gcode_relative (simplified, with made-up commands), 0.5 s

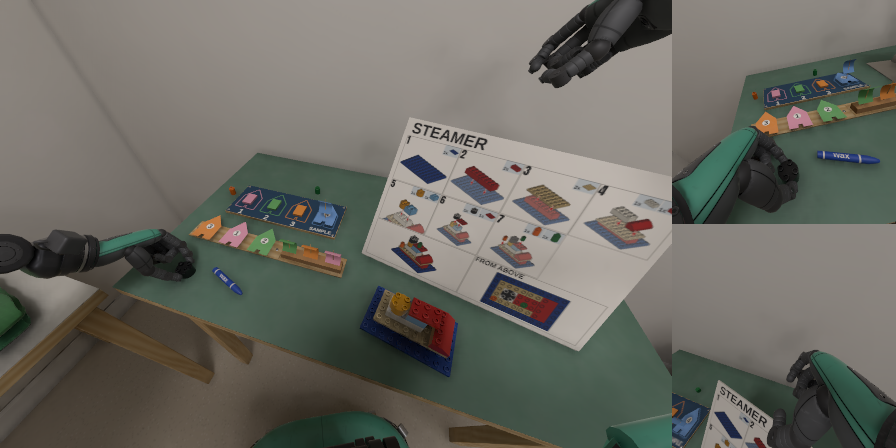R 517 -349 348, 21 45 -87, 91 -42 0, 25, tips 16 19 106, 16 75 107, 6 43 74, -10 40 66, -22 39 60. L 476 261 19, -13 -43 -89, -96 28 1, 13, tips 15 -28 124, 15 -69 125, 6 -43 72, -10 -41 64, -21 -39 58. Base. Head -8 34. Camera 183 -12 432, 68 -11 -73, -13 -99 3

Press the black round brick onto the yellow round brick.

T1 G91 G1 X0.0 Y0.0 Z0.0 A0.0 B0.0 C0.0 S24.8
T2 G91 G1 X0.0 Y-0.5 Z0.3 A0.0 B0.0 C0.0 S0.4
T2 M100 (thumb) 0.1 -1.4 -0.8
T2 M100 (index) 0.5 1.9 -1.2
T2 M100 (middle) 0.1 -0.1 -5.6
T2 M100 (ring) 0.1 0.1 -3.9
T2 M100 (little) 0.3 -0.6 -4.2
